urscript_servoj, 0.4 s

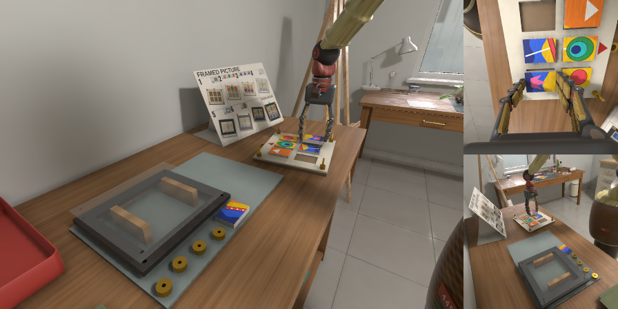R joints 54 32 29 75 0 44 47, 414 -527 893, 0 1 -100, 98 -20 0, 69. Torso joints 249. Base. Camera 490 336 1218, 24 -86 -44, -97 -26 -1
servoj([0.9440, 0.5518, 0.5101, 1.3158, 0.0048, 0.7662, 0.8269])
rq_move(122)
set_torso([0.249])
set_base([0.000, 0.000, 0.0000])

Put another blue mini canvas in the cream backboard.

servoj([0.9433, 0.5606, 0.5122, 1.3113, 0.0046, 0.7594, 0.8267])
rq_move(131)
set_base([0.000, 0.000, 0.0002])
